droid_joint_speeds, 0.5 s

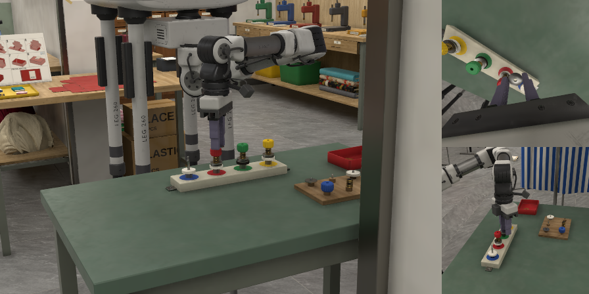R joints -38 107 80 115 71 91 -122, 635 -162 113, 1 0 -100, 68 -73 1, 29. Torso joints 575. Base. Camera 1895 -846 500, -84 46 -27, 49 87 -3

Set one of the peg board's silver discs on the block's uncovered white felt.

[0.28, 0.00, 0.06, 0.07, 0.03, -0.08, -0.33, 0.82, 0.002, 0.000, 0.000, 0.000]
